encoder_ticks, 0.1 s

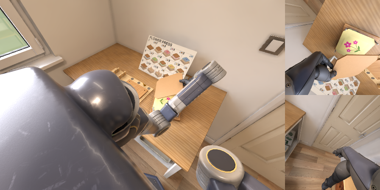R joints -47 68 81 127 -41 -98 -67, 421 -257 1054, 0 0 -100, 100 0 0, 96, tips 15 -12 123, 21 106 124, 4 106 125, -13 107 122, -28 104 102. L joints 7 40 -7 86 -25 -105 -82, 530 365 1028, -1 90 -44, -48 38 79, 0, tips 15 -39 124, 17 -52 126, 6 -45 63, -10 -42 56, -22 -42 51. Torso joints 650. Base. Head 58 50. Camera 75 66 1507, 34 54 -77, 85 -53 0
1518,2819,2968,3490,1586,934,1286,96,15,-12,123,21,106,124,4,106,125,-13,107,122,-28,104,102,2131,2497,1964,3030,1761,854,1110,0,15,-39,124,17,-52,126,6,-45,63,-10,-42,56,-22,-42,51,650,0,0,2048,2706,2617

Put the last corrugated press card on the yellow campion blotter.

1518,2819,2968,3491,1586,933,1286,96,15,-12,123,21,106,124,4,106,125,-13,107,122,-28,104,102,2111,2498,1949,2993,1773,854,1096,0,17,-53,119,19,-37,120,6,-45,63,-10,-42,56,-21,-41,51,650,0,0,2048,2706,2617
